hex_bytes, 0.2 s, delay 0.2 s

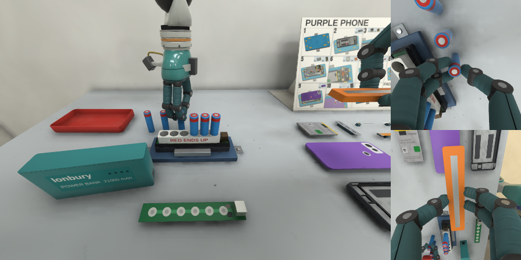R 263 68 176, -1 100 -1, 2 -1 -100, 18, tips 0 -18 145, 12 18 146, -12 18 146. L -37 179 302, 0 100 -2, 36 2 93, 10, tips 0 15 145, 12 -15 147, -12 -9 145. Base. Head 0 38. Camera 238, 0 62 79, 100 0 0

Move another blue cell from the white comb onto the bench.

800800800800800800F828008008008008008008008008007D87DA69D800800800CDF8008288008007EA8018007B780D800800800800800
